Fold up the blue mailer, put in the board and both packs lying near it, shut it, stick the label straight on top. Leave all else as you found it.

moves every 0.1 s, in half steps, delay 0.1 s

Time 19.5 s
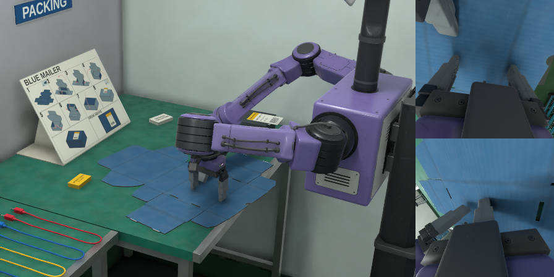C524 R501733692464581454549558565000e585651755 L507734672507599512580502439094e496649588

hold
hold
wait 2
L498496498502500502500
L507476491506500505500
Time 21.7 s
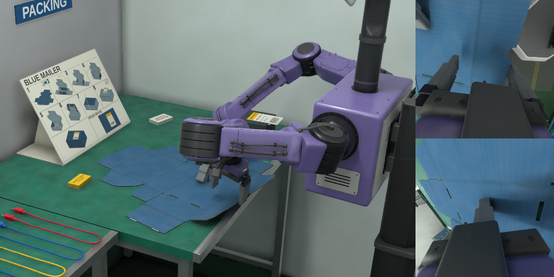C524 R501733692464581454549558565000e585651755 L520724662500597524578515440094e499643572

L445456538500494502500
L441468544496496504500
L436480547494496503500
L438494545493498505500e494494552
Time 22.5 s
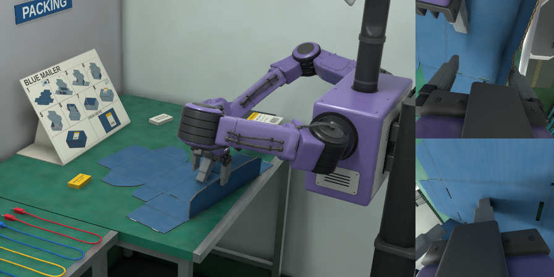C524 R501733692464581454549558565000e585651755 L507720672499598519580512441094e497642583

L498576500491502489500
L500570500491502489500e494540521
L498562502491502489500e495536524
L496552502493502489500e496534518
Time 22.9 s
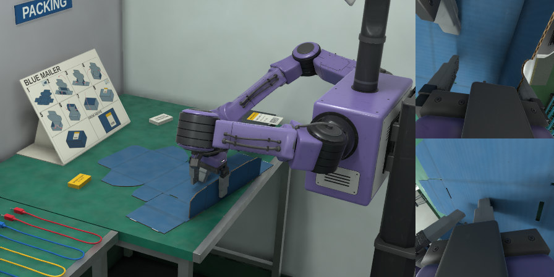C524 R501733692464581454549558565000e585651755 L507731672505599514580504440094e496647587

L496536502
hold
hold
hold
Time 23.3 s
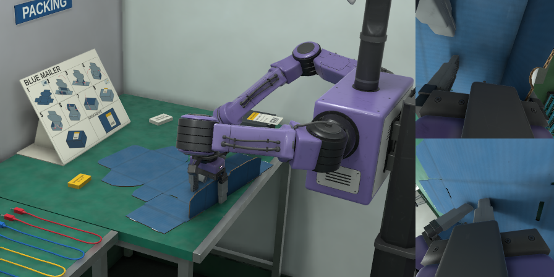C524 R501733692464581454549558565000e585651755 L507734672507599512579502439094e496649588

hold
R525482511507500491500e513466506
R552446522516500484500e529430509
R579414531525500477500e545398511
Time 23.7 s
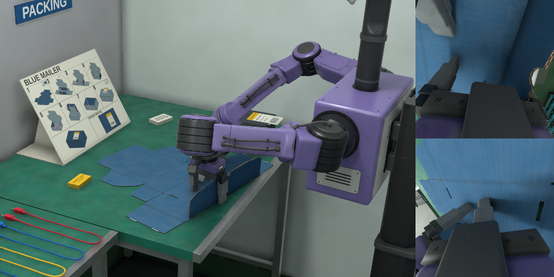C524 R503733693466583456550556566000e586647755 L507734672506599512579502439094e496649588

R586392536529500477500
R601402534533500474500
R613416529535500472500
R626434522540500470500e554396482
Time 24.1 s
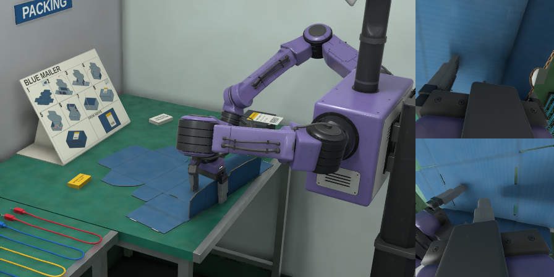C524 R517717697475592469555540573000e595629756 L507734672506599512579502439094e496649588

R635450515542502469500e547404473
R639474502543502473500e533412461
R634500493543502477500e514420451
R606540490534500482500e483448452
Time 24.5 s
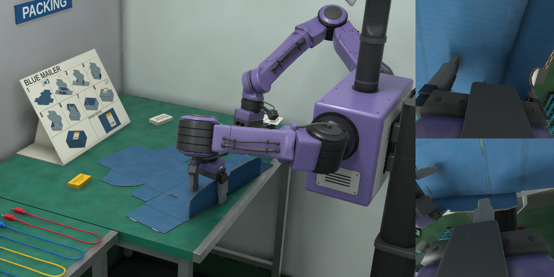C524 R538709699489599490560515579000e601615751 L507734672506599512579502439094e496649588

R567574498523500489500e460482463
R518580522513500491500
R475566543505500494500
R436538553498500496500
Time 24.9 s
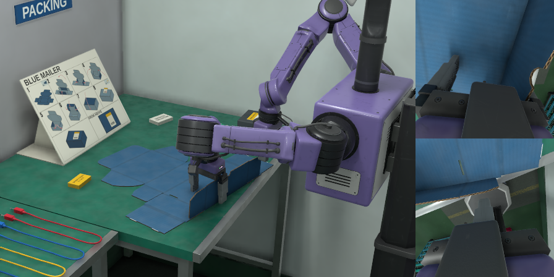C524 R548720700495600503560500580000e596614747 L507734672506599512579502439094e496649588

R410518546494500499500e474542513
R392506516488500503500e467544508
R387502485483500508500e458546501
R400502444476500513500e457540493
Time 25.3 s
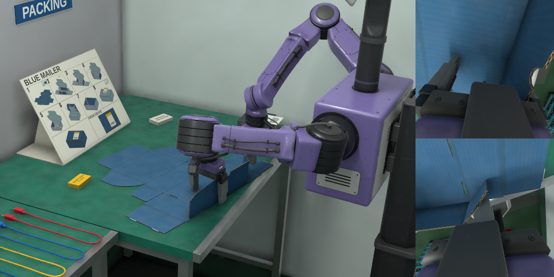C524 R536721704495600499560503580000e591621748 L507734672506599512579503439093e496649588

R423502417472500517500e463534492
R457502404472500517500
R482502411476500513500
R497502439
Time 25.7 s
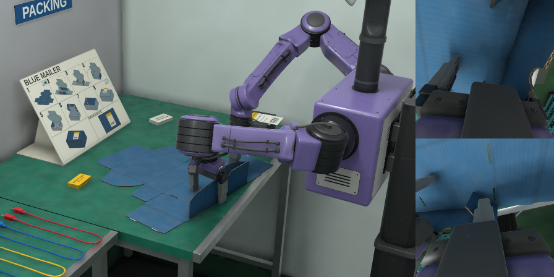C524 R525722692488598486560519578000e585625747 L507734672506599512579502439093e496649588

hold
R499504490496500502500
hold
hold
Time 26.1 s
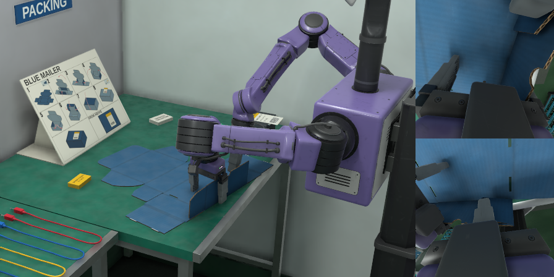C524 R525721687485597482559524577000e585624746 L507734672506599512579503439094e496649588

R500504498
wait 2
R498462504
R494424515500500496500e531474510
R484418551507500491500e537474514
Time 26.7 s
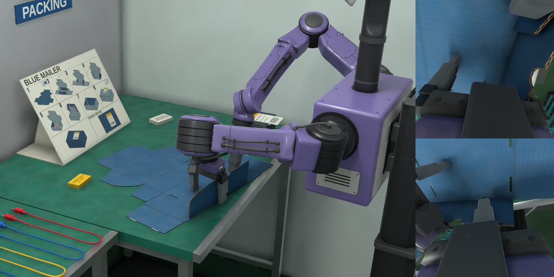C524 R525719687484597481559524577000e587623747 L507734672506599512579503439094e496649588

R475442594516500486500e527488513
R467476629522500480500e513502512
R463498647525498479500
R463518651522498480500
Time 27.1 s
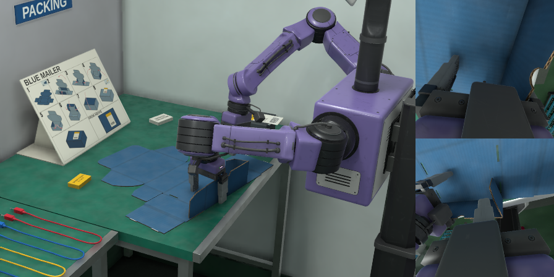C524 R522710700491599489560514579000e590622749 L507734672506599512579503439094e496649588

R467538647518496484500
R470562636512494487500e488548517
R476582626507492491500e489564523
R481596615503492492500
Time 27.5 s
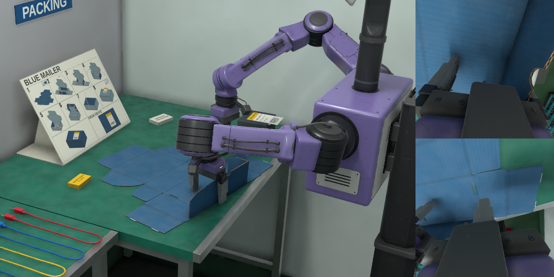C524 R517715722500600498559502581000e588628751 L507734672506599512579503439094e496649588

R482600603501492494500
R485594575
R487582543500496498500
R485558510
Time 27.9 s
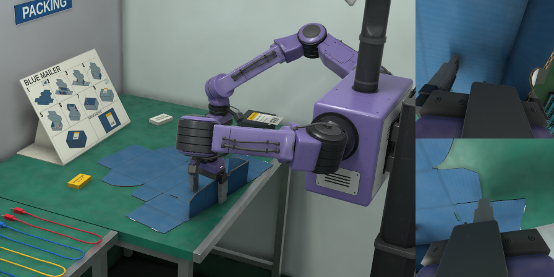C524 R515729737503600498556500583000e586638753 L507734672506599512579502439094e496649588

R483532494500498500500
R485512490
R489500495502500502500
R491498495507500511500e513492508
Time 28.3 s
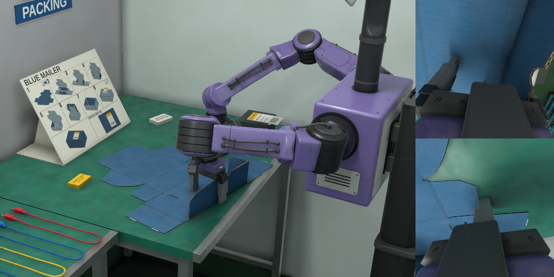C524 R514734737503600498555499583000e584640752 L507734672506599512579503439094e496649588

R490496497514500522500e521480510
R493496495517500530500
R493496495518502532500
R495494493513512524500
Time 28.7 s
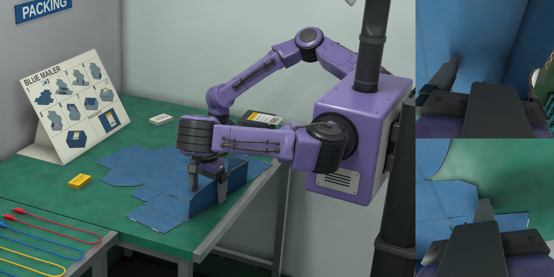C524 R513734737492600506556499583000e587636753 L507734672506599512580503439094e496649588

R495490491506522515500
R492472485501520506500
R486454478500510502500
R476444467498500500500e497476488
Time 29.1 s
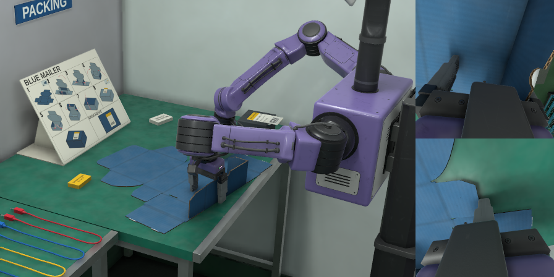C524 R513731736485598513563499578000e587631751 L507734672506599512580503439094e496649588

R467446456498494500500
R454456440496486498500
R444468427495478493500
R437486418493468489500e446520462
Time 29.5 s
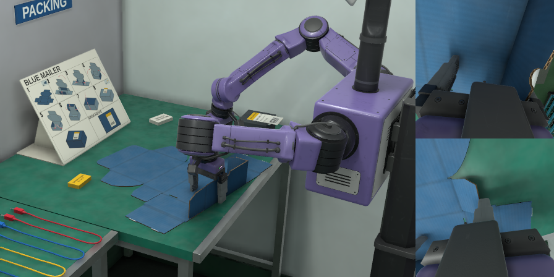C524 R509721731485598513560499580000e586628749 L507734672506599512580503439094e496649588

R493504507500500500510 L494504499500500500500
R495494509500500500505
hold
L494504499
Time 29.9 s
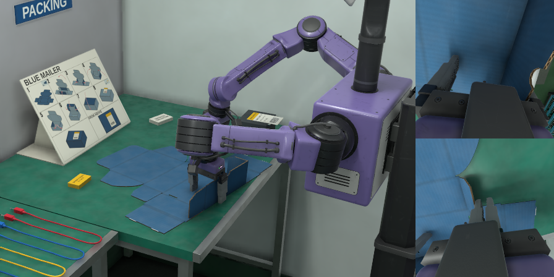C524 R508722731485598513560499580000e586628749 L507734672506599512580503440094e496649588

R498500500
hold
hold
R500502500
